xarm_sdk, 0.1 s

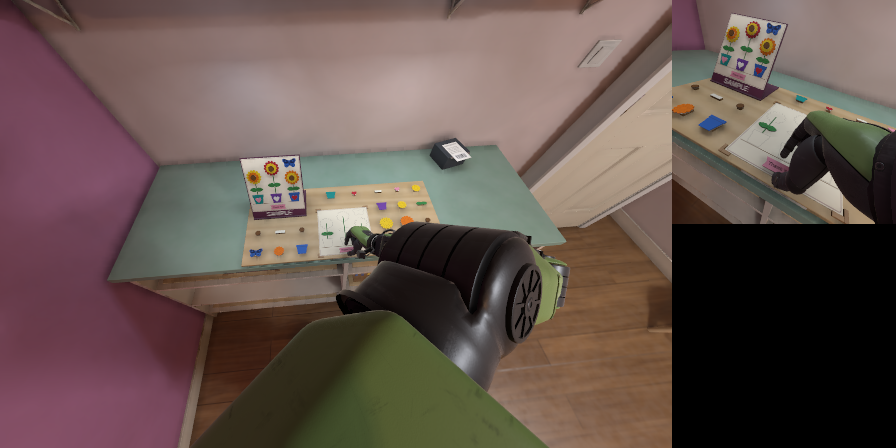R 314 -339 38, 23 30 -93, 83 -55 3, 13, tips 15 27 124, 16 67 125, 7 43 71, -10 40 64. Base. Head -46 57. Camera 98 -51 756, 37 -39 -84, -72 -69 0
arm.set_servo_cartesian([313.6, -339.5, 38.0, 178.2, -22.3, 57.2])
arm.set_gripper_position(113)
arm.move_thumb(14.8, 26.9, 124.2)
arm.move_index(15.5, 66.7, 125.4)
arm.move_middle(6.7, 42.7, 71.4)
arm.move_ring(-10.0, 40.1, 64.5)
base.move(0.0, 0.0, 0.0)
head.move(-46.3, 57.5)

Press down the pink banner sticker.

arm.set_servo_cartesian([313.1, -339.1, 38.0, 178.2, -22.0, 57.2])
arm.set_gripper_position(119)
arm.move_thumb(14.9, 26.7, 124.2)
arm.move_index(14.6, 67.6, 125.4)
arm.move_middle(6.7, 42.8, 73.1)
arm.move_ring(-10.0, 40.2, 65.8)
